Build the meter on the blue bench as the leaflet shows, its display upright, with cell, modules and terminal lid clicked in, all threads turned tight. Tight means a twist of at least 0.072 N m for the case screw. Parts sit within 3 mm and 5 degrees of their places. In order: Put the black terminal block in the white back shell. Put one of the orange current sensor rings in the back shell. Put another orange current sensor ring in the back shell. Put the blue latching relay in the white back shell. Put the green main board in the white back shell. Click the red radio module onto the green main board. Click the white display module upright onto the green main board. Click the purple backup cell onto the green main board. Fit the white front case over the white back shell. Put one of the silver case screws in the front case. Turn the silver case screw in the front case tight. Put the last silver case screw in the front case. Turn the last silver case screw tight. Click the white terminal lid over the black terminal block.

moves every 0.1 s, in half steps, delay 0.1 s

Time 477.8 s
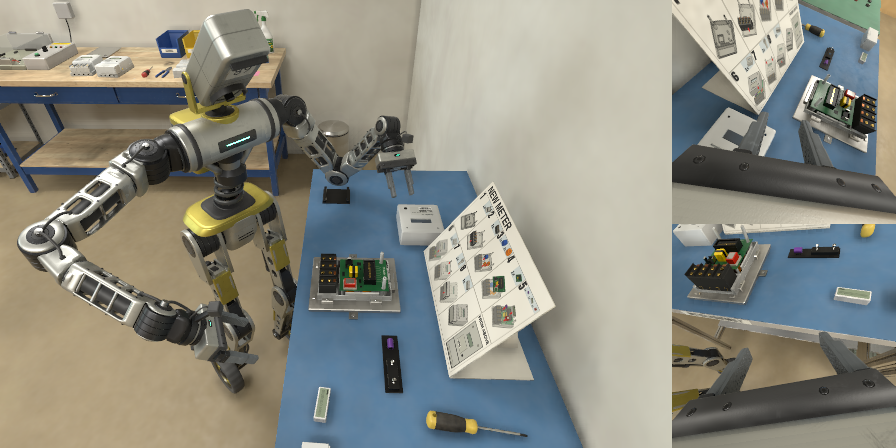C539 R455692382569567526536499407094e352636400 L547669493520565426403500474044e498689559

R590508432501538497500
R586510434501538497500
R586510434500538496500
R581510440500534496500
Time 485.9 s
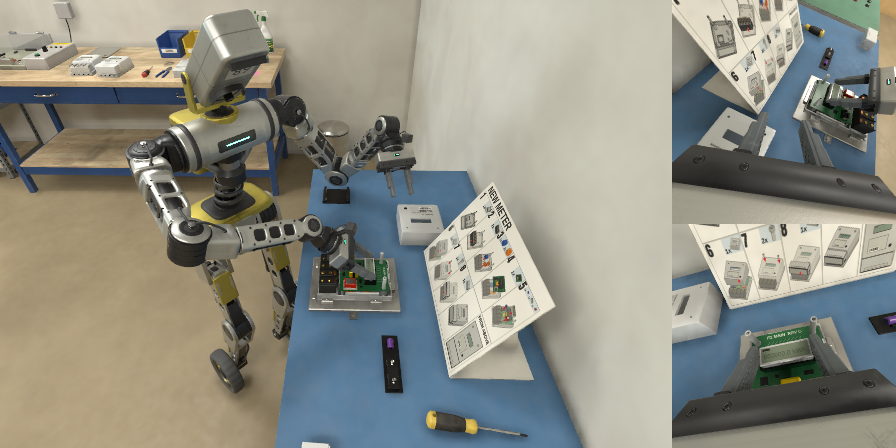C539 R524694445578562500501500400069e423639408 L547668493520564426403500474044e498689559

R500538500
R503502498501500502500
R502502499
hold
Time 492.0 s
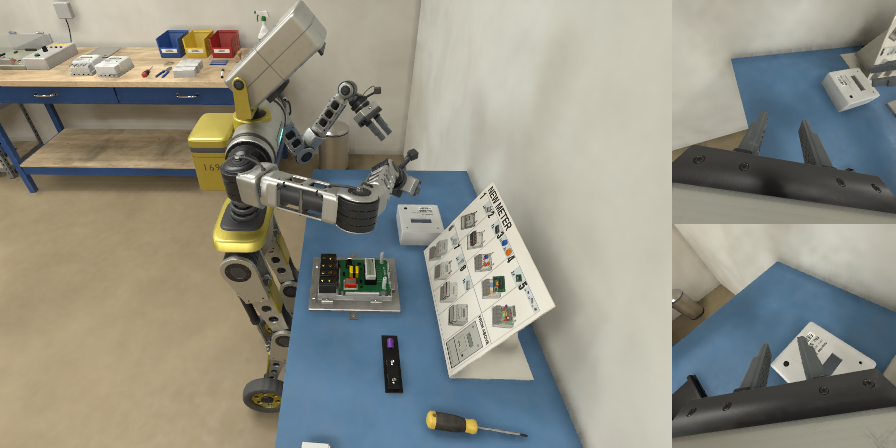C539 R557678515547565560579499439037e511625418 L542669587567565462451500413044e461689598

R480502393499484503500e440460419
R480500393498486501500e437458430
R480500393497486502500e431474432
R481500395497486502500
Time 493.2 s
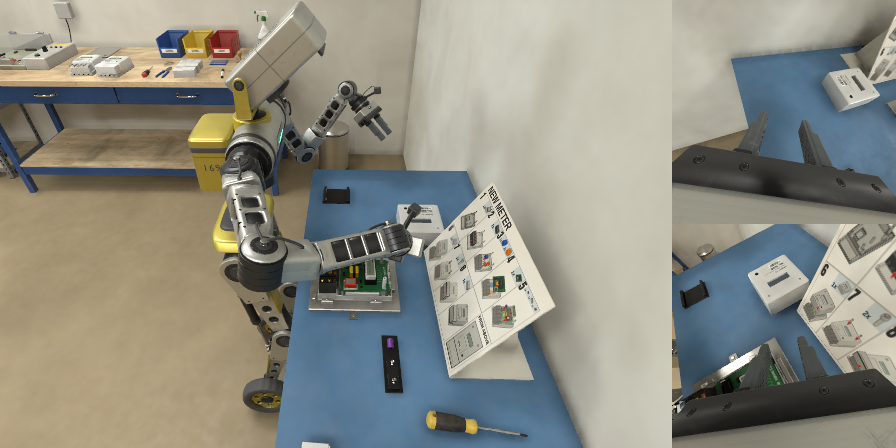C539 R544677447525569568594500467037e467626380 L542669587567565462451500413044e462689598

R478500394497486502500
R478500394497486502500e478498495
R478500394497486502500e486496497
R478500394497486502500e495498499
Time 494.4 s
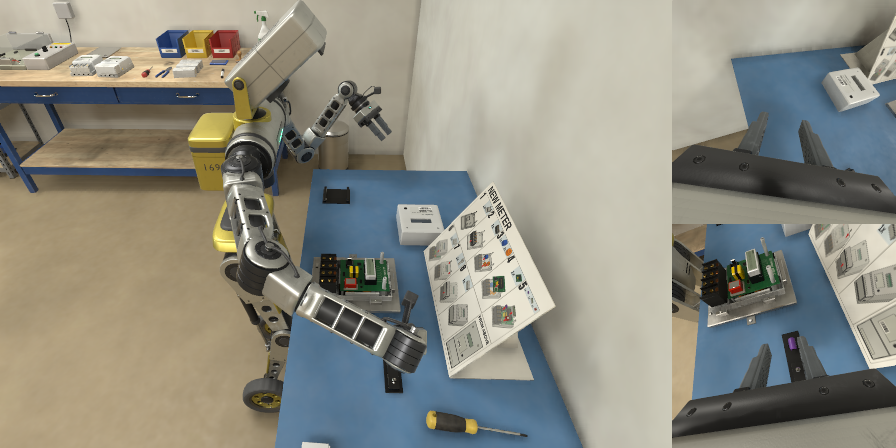C539 R531689388501572569600502497037e467628380 L542668587567565463451500413044e461689598

R499518498
hold
hold
hold
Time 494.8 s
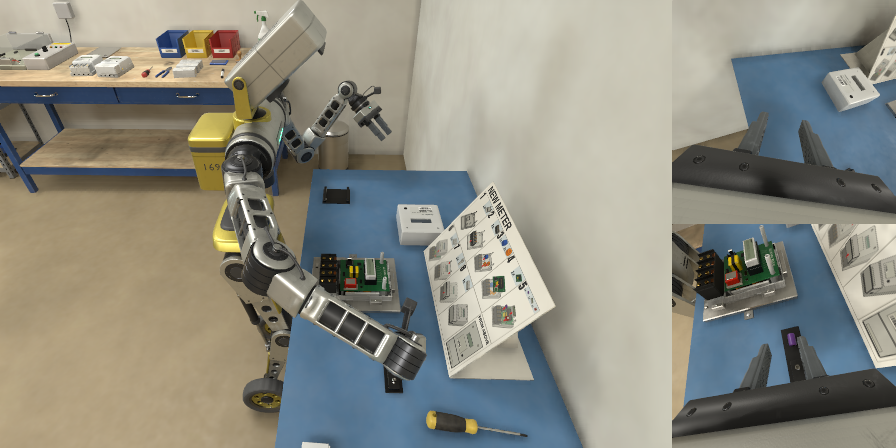C539 R531692388500573569600502498037e469630381 L542669587567565463451500413044e461689598

hold
hold
R505520516
R509540530501502497500
R510554536
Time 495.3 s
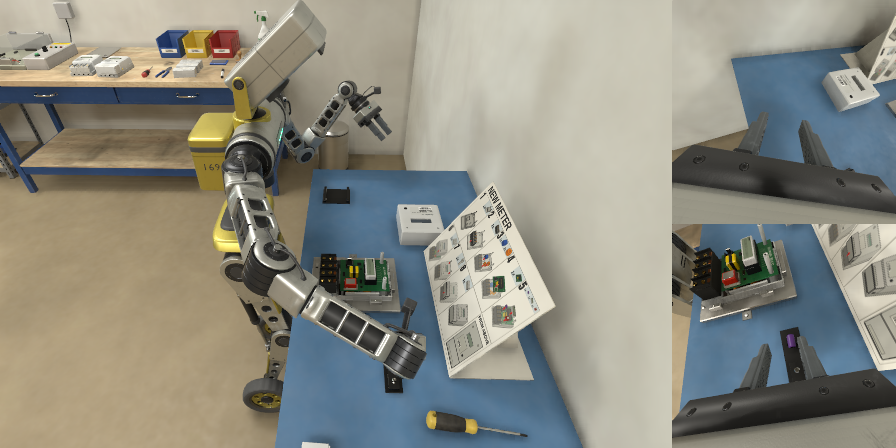C539 R531695390500573569600502498037e470630381 L542669587567565463451500413044e461689598

R509554534501502497500
R507548526
R505538516
R502524508
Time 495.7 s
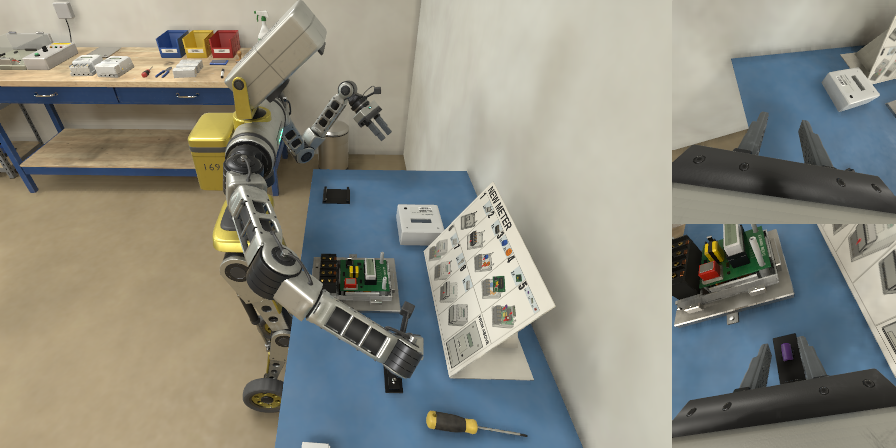C539 R533706396502572569600500497037e471634382 L542669587566565463451500413044e461689598

R501510502
R500502500
R500500500
hold
hold
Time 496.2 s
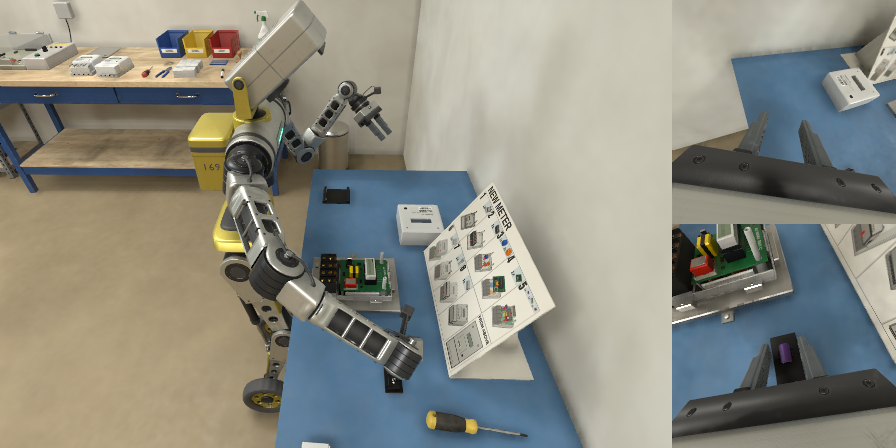C539 R533708397502572569600500497037e473635383 L542669587567565463451500413044e461689598

R500500500500500500462
hold
hold
hold
hold
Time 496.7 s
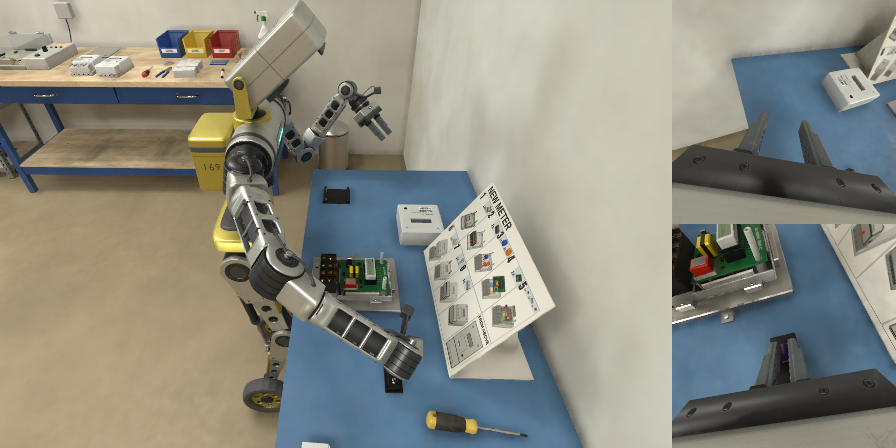C539 R533708397502572569600500497013e473635383 L542669587567565463451500413044e461689598

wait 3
R500468500
R500436500
R498410501
R497400507
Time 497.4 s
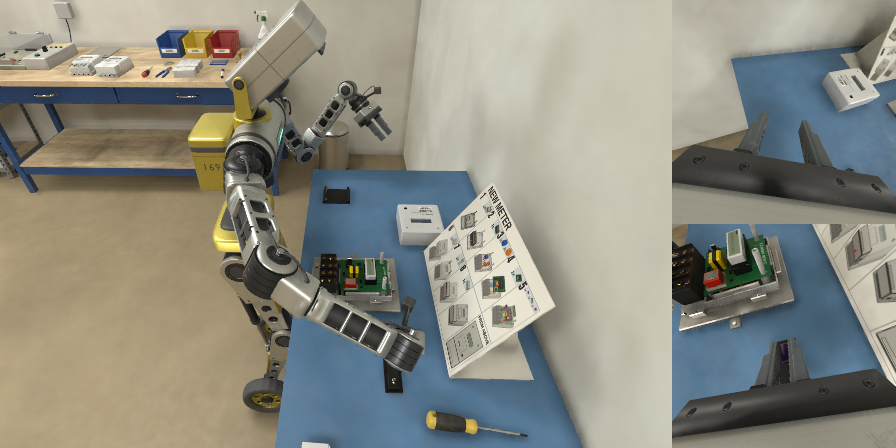C539 R533699397502573569600500497013e470632381 L542669587567565463451500413044e461689598

R488404526
R477418551
R467444573
R462468588503498501500
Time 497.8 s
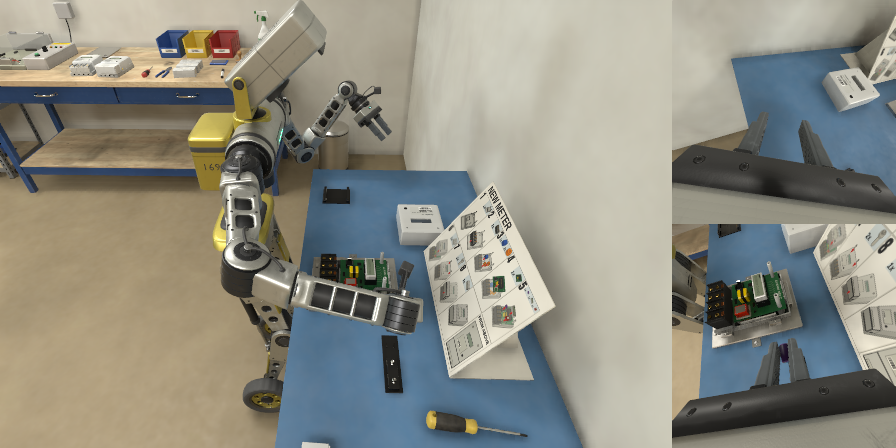C539 R530680405503573569600500496013e460627378 L542669587567565463451500413044e461689598

R457488596
R457496598502498499500
R455500599500498500500
R457502598
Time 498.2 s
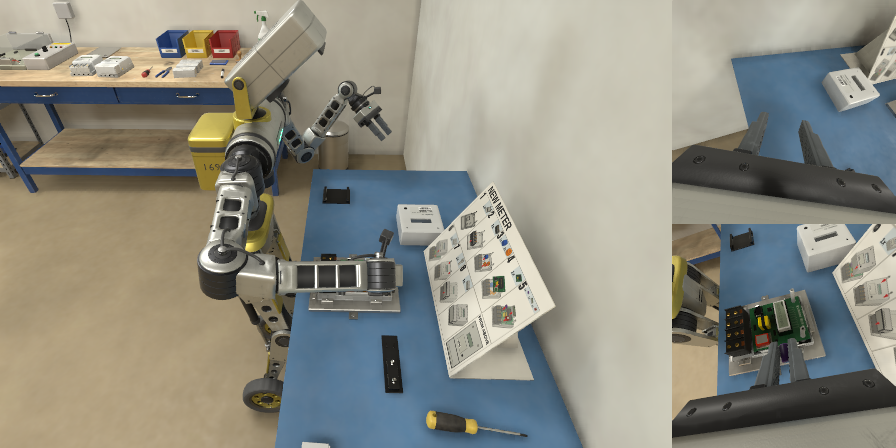C539 R521678425502572569600500498013e450627376 L542669587566565463451500413044e461689598

R457504598
R457510596503498501500
R460528589
R466546579500498500500
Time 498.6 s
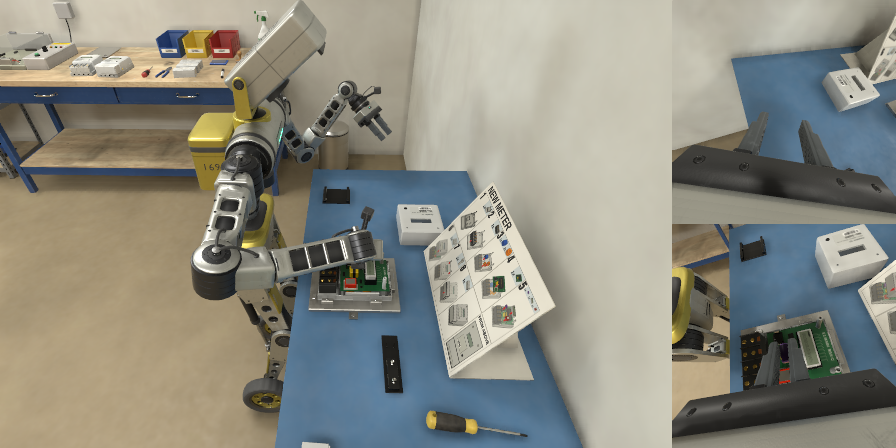C539 R512679446501572569600500499013e447628376 L542668587567565463451500413044e461689598

R477552551
R488550523
R496534505
R500516500
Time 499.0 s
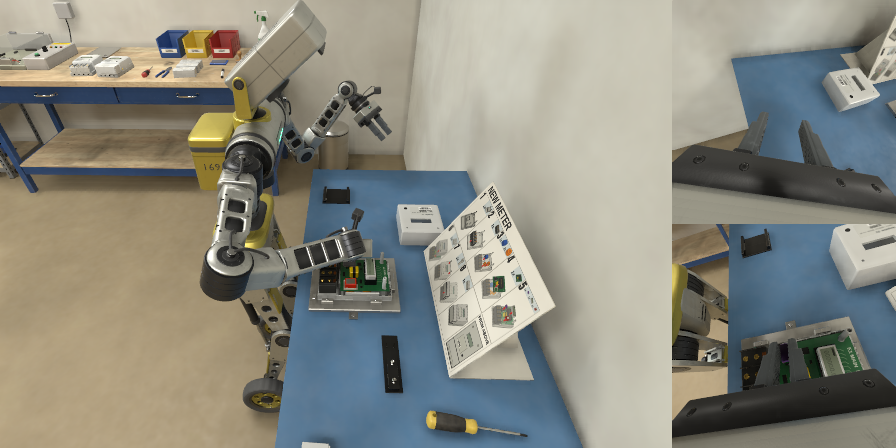C539 R507690455500572569600500500013e451629377 L542669587567565463451500413044e461689598

hold
hold
hold
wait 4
R501514502500498500500
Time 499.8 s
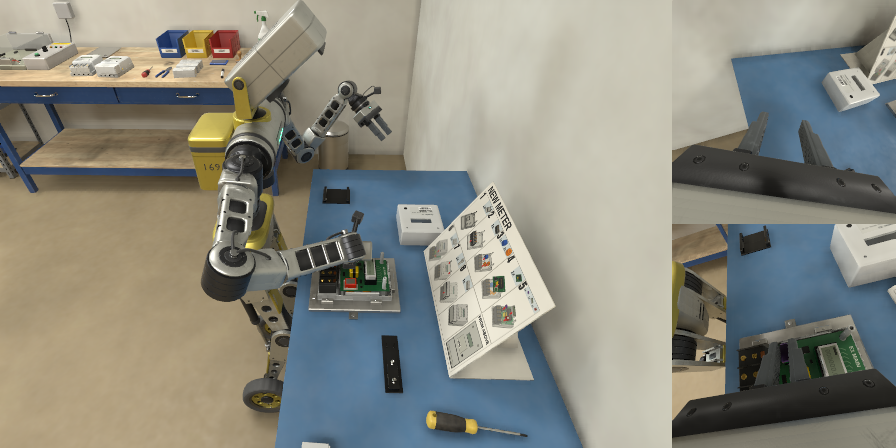C539 R508691455500572569600500499013e452629377 L542669587567565463451500413044e461689598

R505524504
R504524502500498500500
R501516502
R500512500
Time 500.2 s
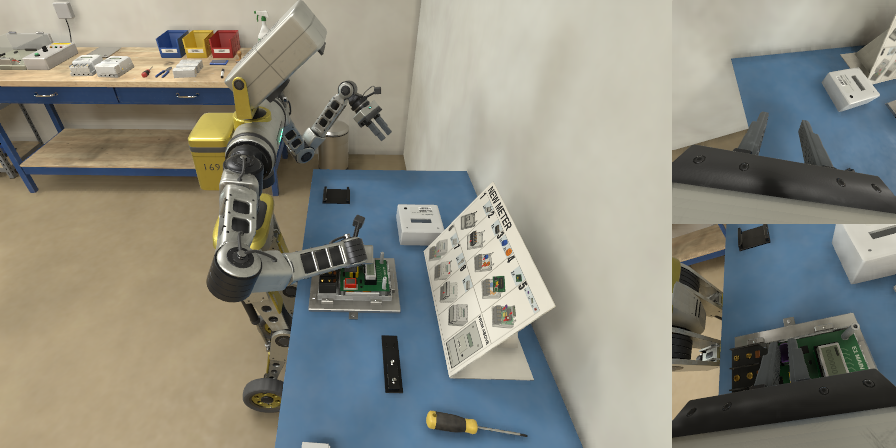C539 R508695456499572569600500501013e454630377 L542669587566565463451500413044e461689598

R500512500
hold
hold
hold
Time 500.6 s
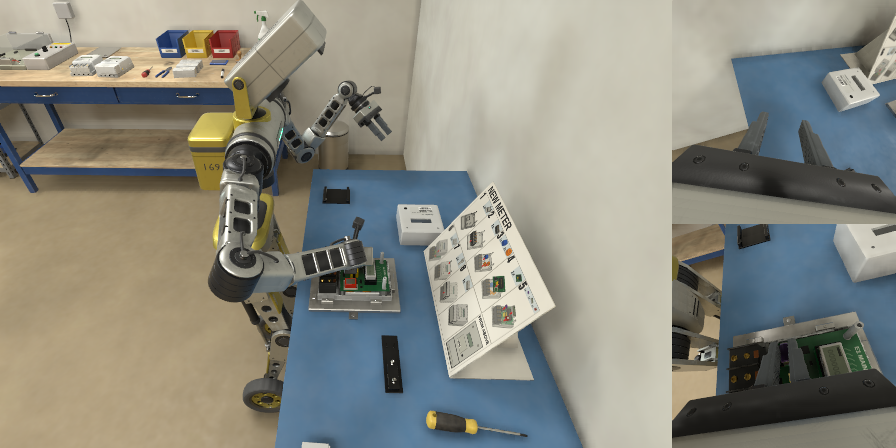C539 R508696456499572569600500501013e455630377 L542669587567565463451500413044e461689598

R500500500500500500500
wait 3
R500500500500500500510
R500500500500500500507
hold
hold
R500496500
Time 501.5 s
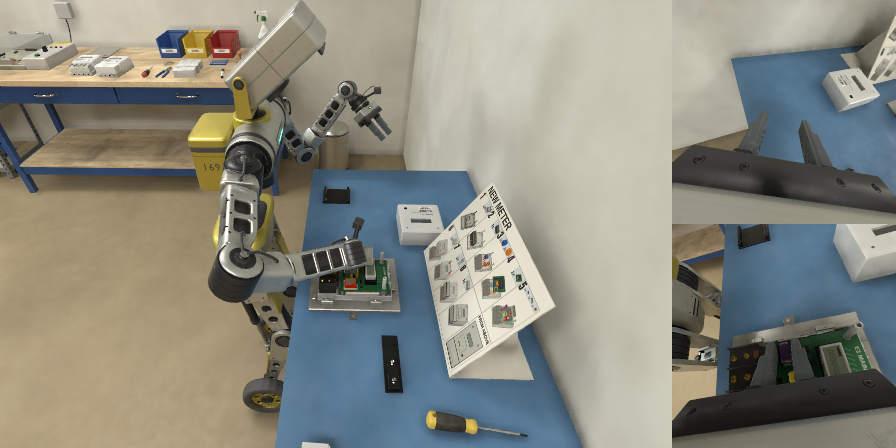C539 R508696456499572569600500501020e455630377 L542669587567565463451500413044e461689598

R501484497
R501478497
R499486498
hold
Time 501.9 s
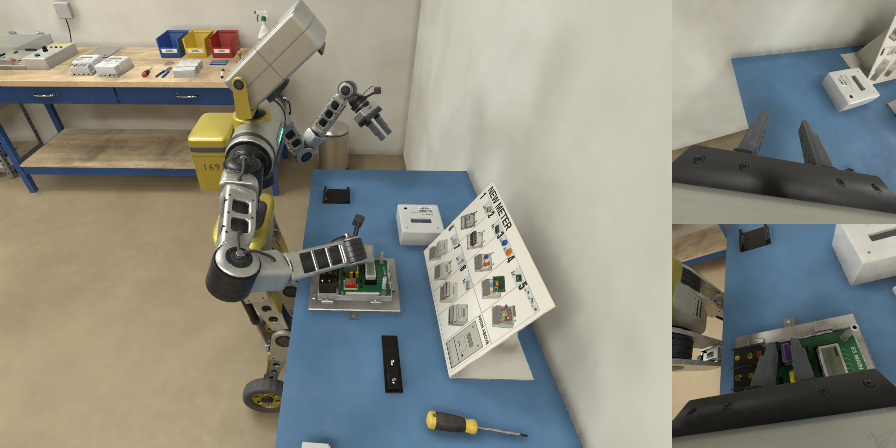C539 R508693456499572569600500501020e454629377 L542668587567565463451500413044e461689598

hold
R500500500500500500480
hold
hold
hold
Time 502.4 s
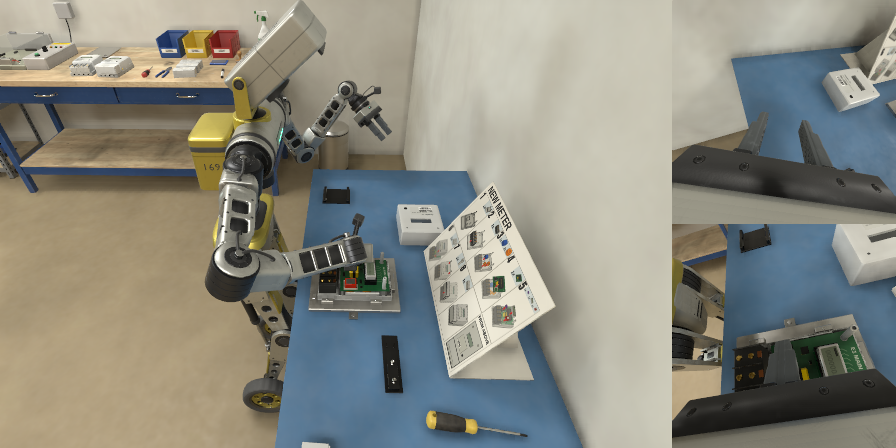C539 R508693456499572569600500501000e454629377 L542669587567565463451500413044e461689598

hold
R501504502
R501508502
R500512500
R500512500
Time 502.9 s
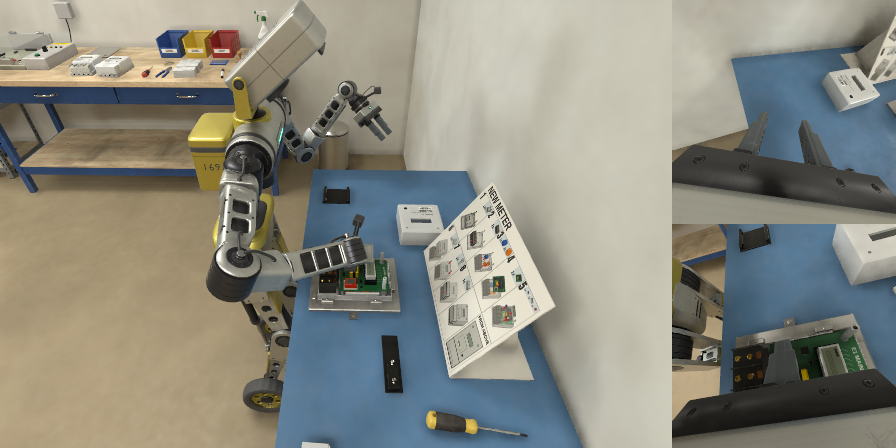C539 R508694456500572569600500501000e454630377 L542669587567565463451500413044e461689598

R499516498
R499518498
R499518498
R500520500
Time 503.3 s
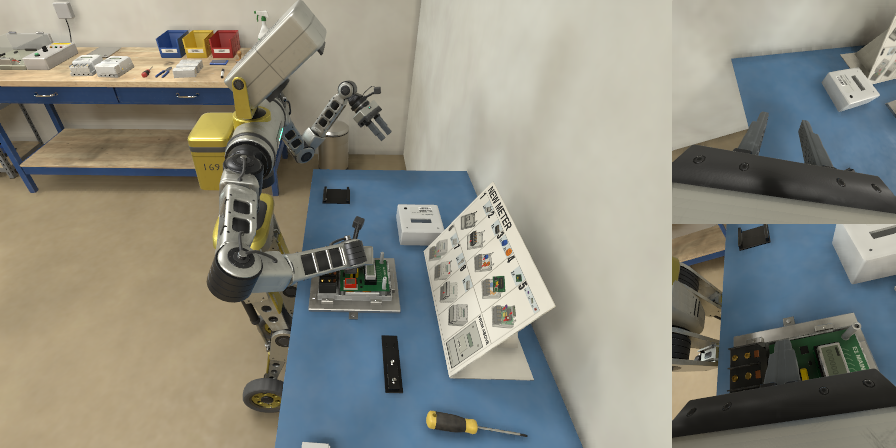C539 R508695456500572570600499501000e455630377 L542668587567565463451500413044e461689598

R500524500
R502502499500500500500
R500502500498500501500
R500502500
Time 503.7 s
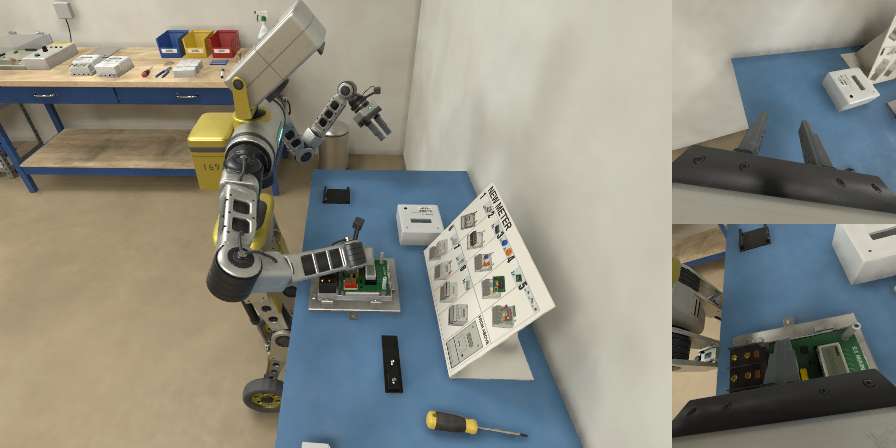C539 R508695456500571570600499501000e455630377 L542669587566565463451500413044e461689598

hold
hold
hold
R498478501498500501500
R498452501
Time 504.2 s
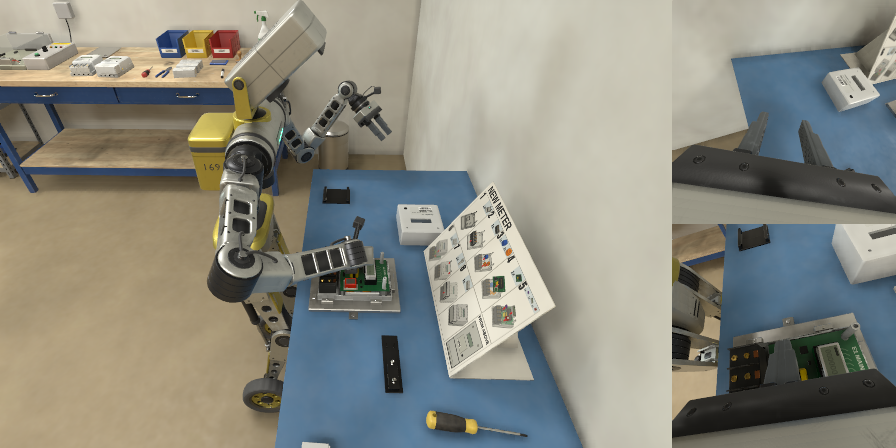C539 R509695456500572570600499501000e455630377 L542669587567565463451500413044e461689598

R498432501
R498428501
R500444500
R501464502
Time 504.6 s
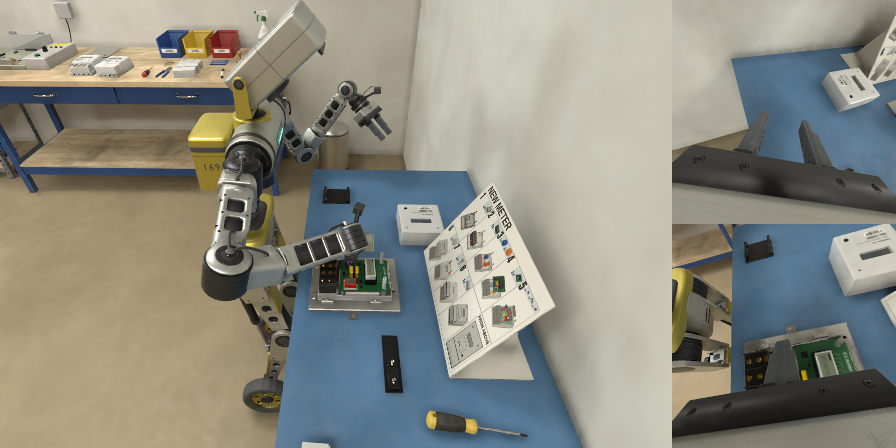C539 R508683456500572569600500501000e451628377 L542668587567565463451500413044e461689598

R501480502
R500492500
hold
hold
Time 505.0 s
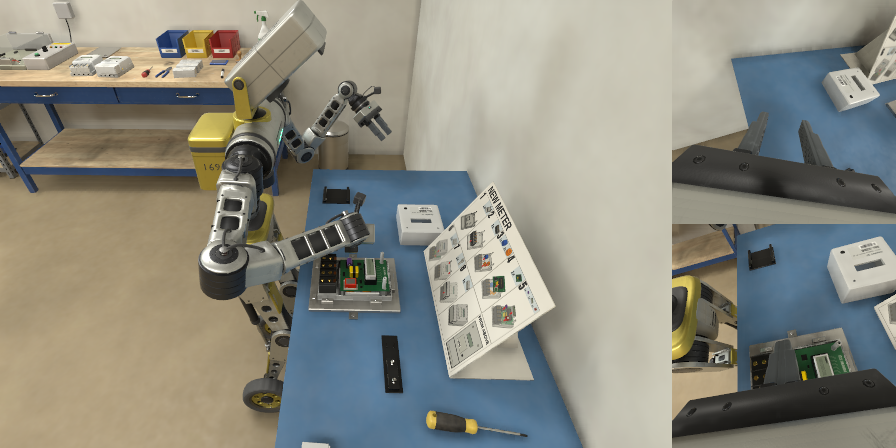C539 R508677456499572569600500501000e450628377 L542668587567565463451500413044e461689598

B499500499
R500500500 B493500489
B484500473
R496498498 B477501460
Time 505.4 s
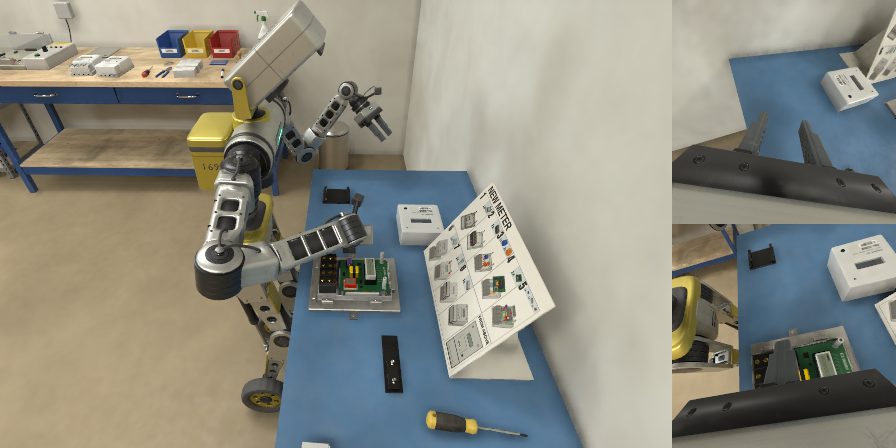C539 R506677454501572569600500499000e448628376 L543669585566565461449500414044e461689598

L498498497 B476501460
B483500473
L503502501 B494500486
B501500482
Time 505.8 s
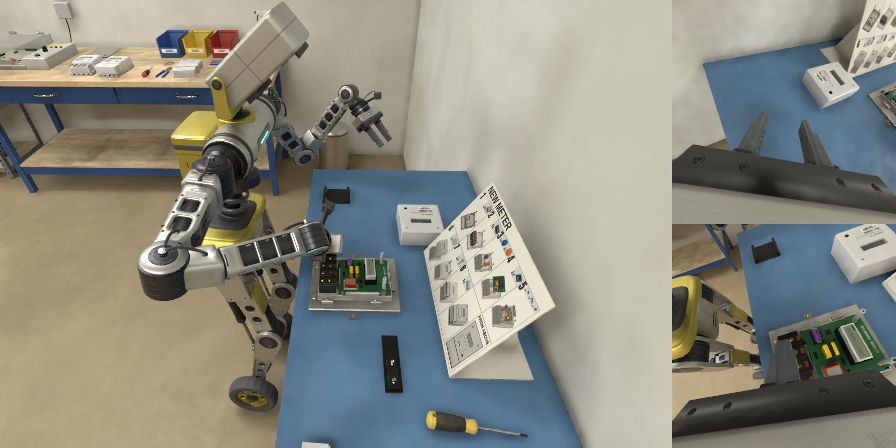C539 R491677447508572569599499489000e425628376 L540668573562565455441500419044e462689594

B502500466
B500500452
B500500451
B500500461
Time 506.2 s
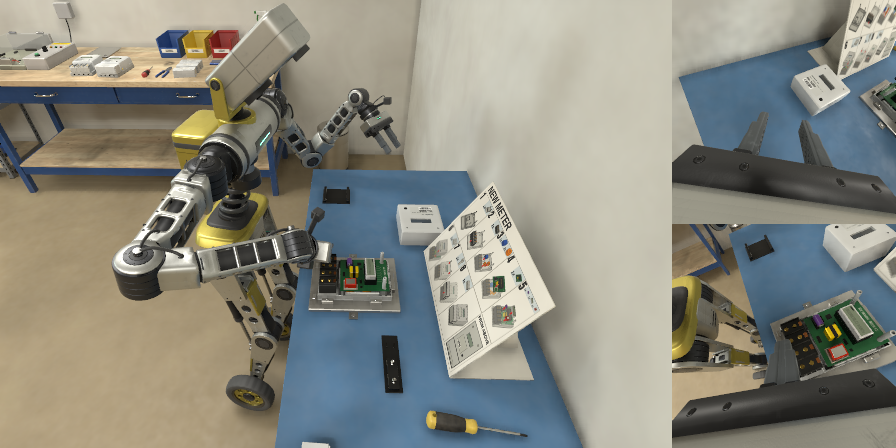C539 R485677440515572568598500479000e413628376 L548669560556565449433500426044e470689590

B500500480
hold
R501500502 L498498504
L499500503
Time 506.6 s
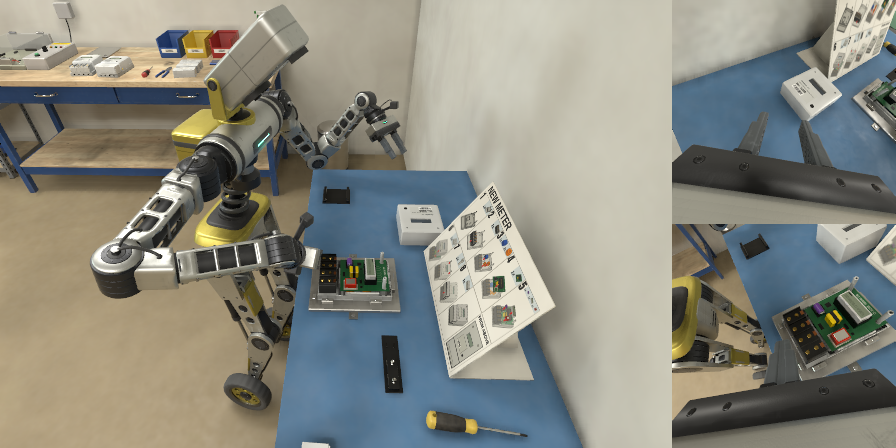C539 R481677437519572567596500473000e404628377 L550669553554565446429500430044e476689586

hold
hold
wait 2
L504500500501500497500
L512498500501500495500
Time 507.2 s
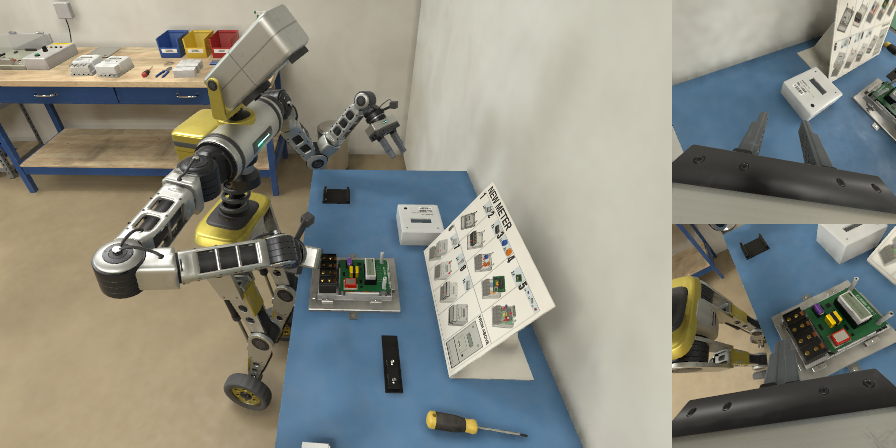C539 R482677437518572567596500474000e404628376 L550669554554565446429500430044e475689587

L521498499504500491500
L531496498506502487500
L540494497508502481500
L547494497510500478500
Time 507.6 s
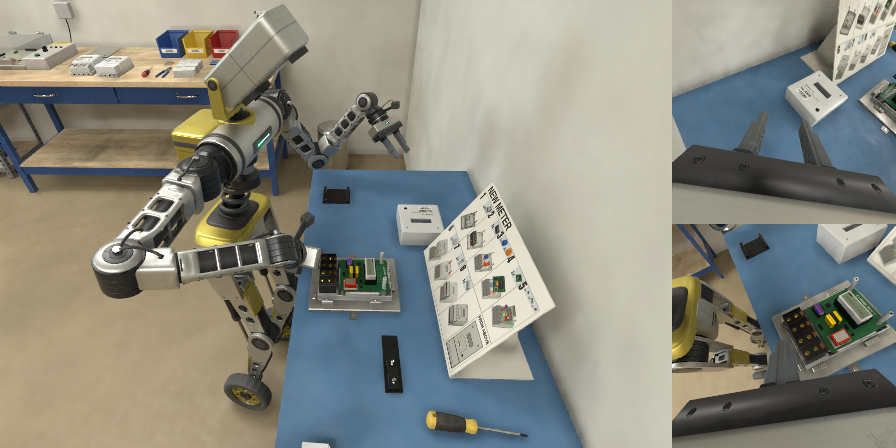C539 R482677437518572567596500474000e404628376 L554668553557563447429506430044e476689586

L555492498514500473500
L562492498518502468500
L569488498522502463500
L573486498527502460500
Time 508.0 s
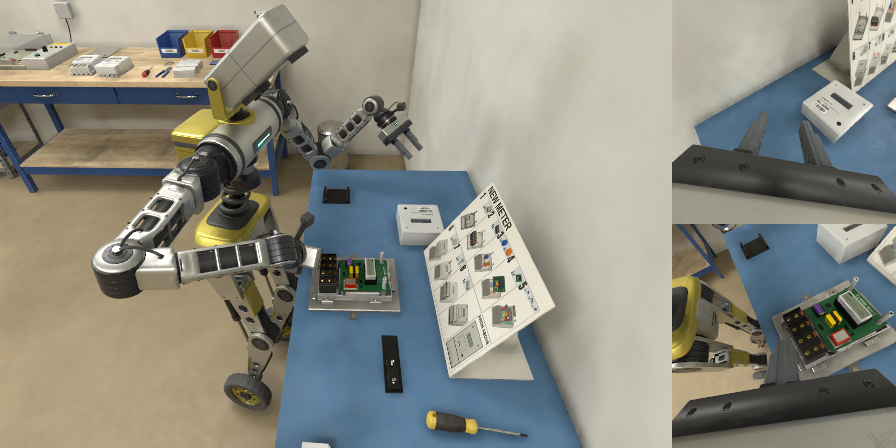C539 R482677437519572567596500473000e404628376 L566667553568555452431527433044e479688585

L576484499534502456500
L578482498539502453500e519496484
L579478495547502451500e519496481
L575472490554502446500e520494483
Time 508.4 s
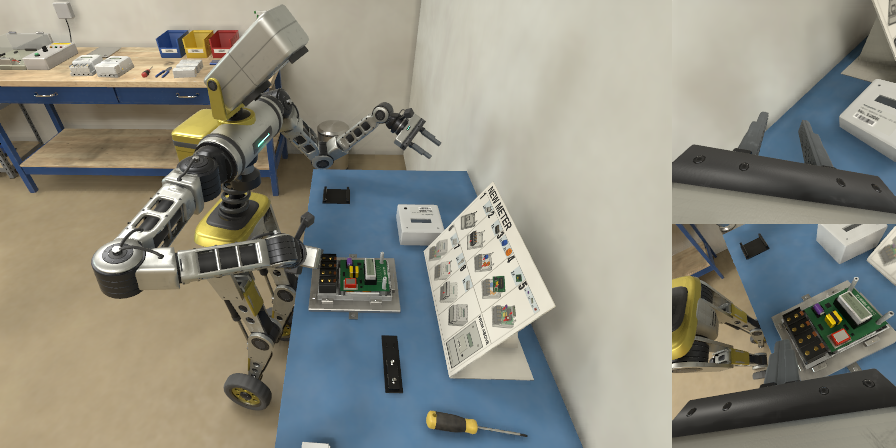C539 R482677437519572567596500473000e404628376 L582664552583542463444562445044e483687583

L572468485561504442500e521494488
L565464477567504441500e521492488
L558458468575504439500e522490487
L548454455583504436500e523490484
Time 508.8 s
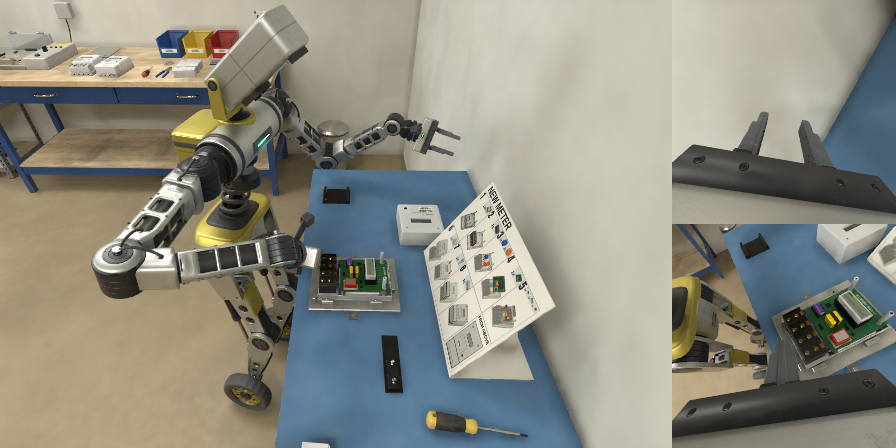C539 R482677437518572567596500473000e404628376 L598657549595519474476595482044e487685580

L537454441586506434500e523490484
L525454425591506429500
L511452414596506423500
L500446411603502419500
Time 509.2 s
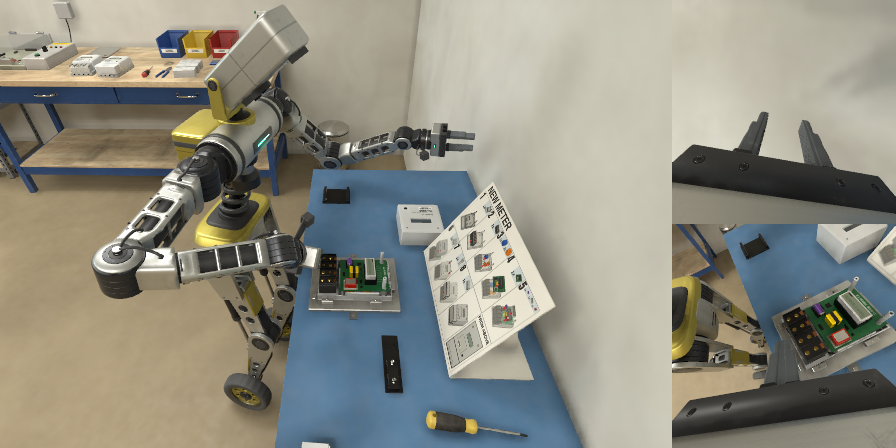C539 R482677437518572567596500473000e404628376 L606647537595488473523587543044e493683577

L492440414606496416500
L486444410605494411500
L478458406604494409500e534470479
L469478402602494406500e533468485
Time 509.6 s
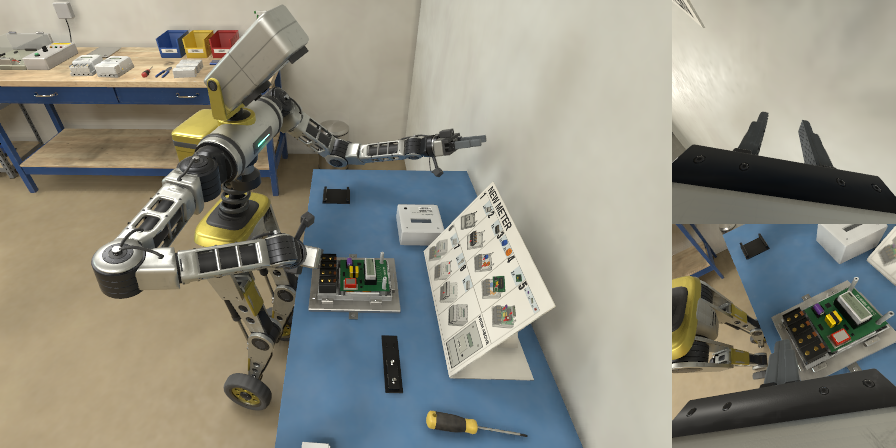C539 R482677437519572567596500473000e404628376 L605635518579461453554507584044e499678573

L461496400599498405500e531468486
L457518405595502406500
L456538412592508408500
L455558422587514408500
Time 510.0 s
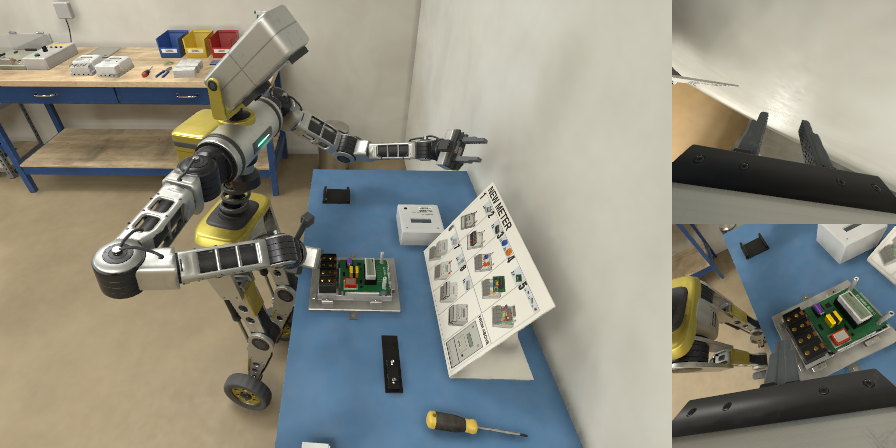C539 R482677437518572567596500473000e404628376 L598634497551461423524421556044e506671569

L457570440582518411500e524466486
L459580455576524417500e521468485
L463586473571530424500e521466485
L467590492568534431500e521466488
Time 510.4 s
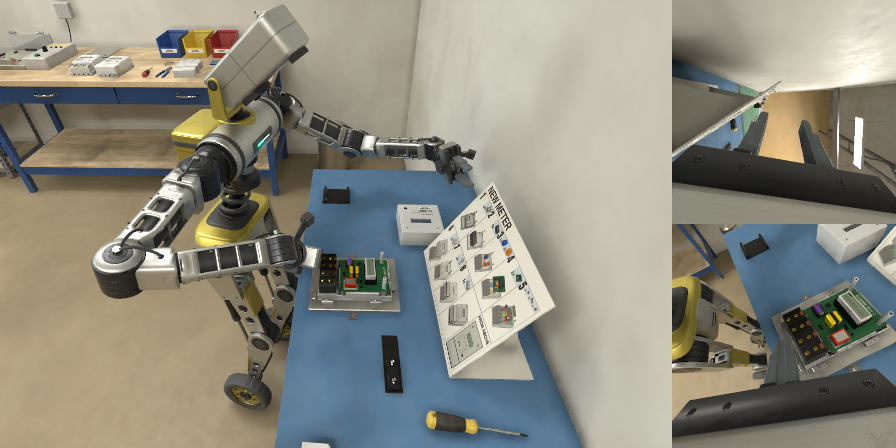C539 R482677437519572567596500473000e404628376 L588649483522492403466406500044e511664566

L471586506562536437500e517468490
L475582520556538445500e519468489
L477574532551540453500e514470489
L483566541546540461500e510472489
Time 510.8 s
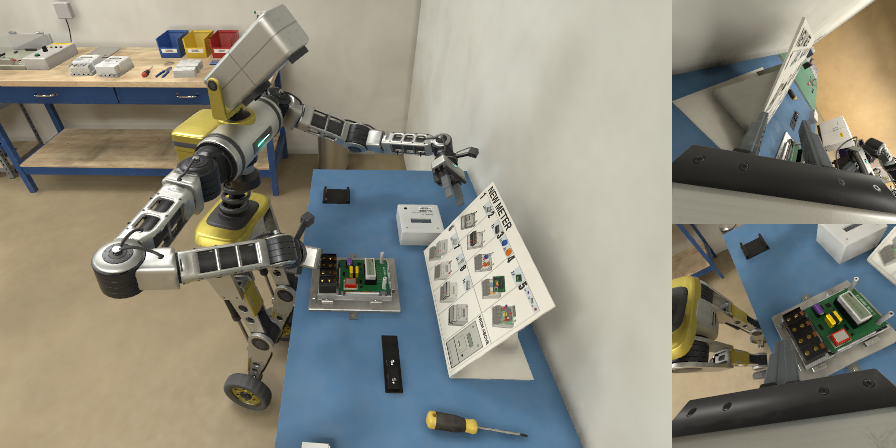C539 R482677437519572567596500473000e404628376 L582667484502532405424439478044e515658564

L485556544541538468500e510474489
L486546546537534476500e509476492
L488536547533530480500e509478495
L489530544528528485500e504482495
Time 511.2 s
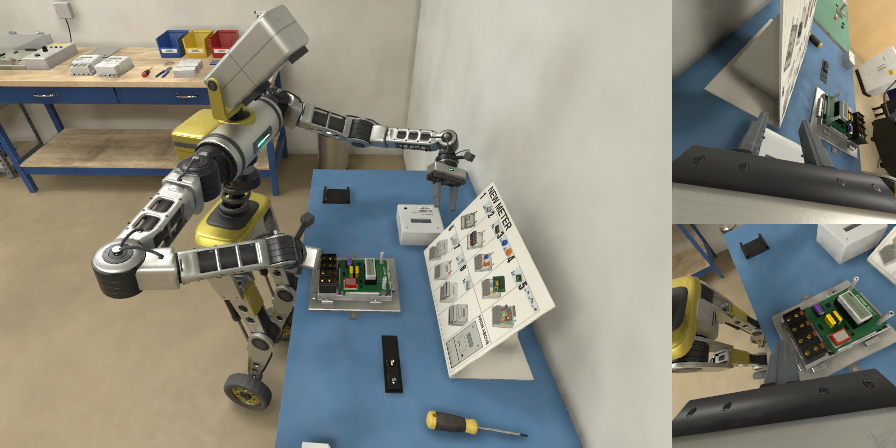C539 R482677437518572567596500474000e404628376 L579680493489560421407466487044e517652562

L492522537523524488500
L494516532516518492500
L496510524513514495500
L496508516508508498500
